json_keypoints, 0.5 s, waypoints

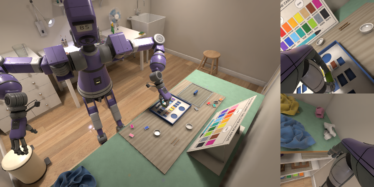R 312 -451 187, 0 0 -100, 91 -43 0, 96, tips 15 -12 123, 21 106 124, 4 106 125, -13 107 122. L 368 360 59, 1 -1 -100, -98 -21 -1, 15, tips 15 -26 124, 15 -66 125, 6 -45 64, -10 -42 57. Base. Camera 967 -173 854, -66 37 -65, 51 86 -3
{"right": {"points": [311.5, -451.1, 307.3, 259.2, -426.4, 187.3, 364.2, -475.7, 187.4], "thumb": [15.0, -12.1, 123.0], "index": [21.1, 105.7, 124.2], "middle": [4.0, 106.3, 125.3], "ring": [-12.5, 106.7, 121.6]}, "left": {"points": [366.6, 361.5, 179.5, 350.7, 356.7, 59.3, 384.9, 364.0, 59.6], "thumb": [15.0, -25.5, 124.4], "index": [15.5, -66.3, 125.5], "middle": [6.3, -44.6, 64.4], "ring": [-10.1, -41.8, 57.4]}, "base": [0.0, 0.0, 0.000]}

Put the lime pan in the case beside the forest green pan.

{"right": {"points": [311.6, -451.0, 307.5, 259.3, -426.3, 187.4, 364.3, -475.6, 187.5], "thumb": [14.9, -12.0, 123.1], "index": [21.1, 105.6, 124.2], "ring": [-12.6, 106.7, 121.6]}, "left": {"points": [360.3, 365.0, 159.5, 351.1, 361.9, 39.5, 370.4, 367.0, 39.5], "thumb": [15.2, -33.1, 122.4], "index": [16.3, -58.9, 123.8], "middle": [6.3, -44.7, 64.4], "ring": [-10.0, -41.1, 58.2]}}
